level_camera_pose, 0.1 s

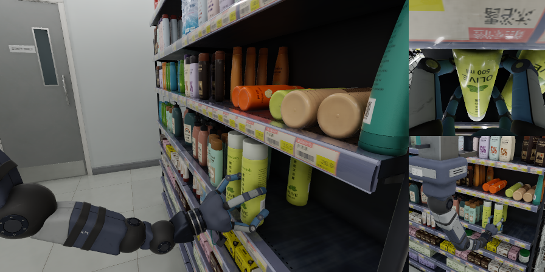R 129 304 487, 91 -22 34, -39 -68 62, 79, tips 0 -47 146, 47 1 146, 3 48 146, -49 -2 146. Base. Camera 1252, 0 28 96, 100 1 0
R532576372591478534461432562079t500500500i500500500m500500500r500500500 B500500500

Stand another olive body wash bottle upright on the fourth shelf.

R534578372592479534461432562064t500510498i486495497m489480495r519511496
